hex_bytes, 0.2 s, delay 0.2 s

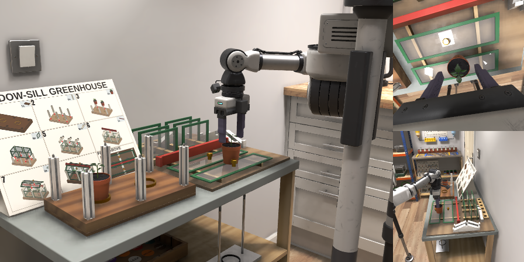R 107 338 1274, 0 100 0, 68 0 74, 74. Base. Camera 446, 0 25 97, 100 -1 0

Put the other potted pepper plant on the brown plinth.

8007F9846800800800544800800800
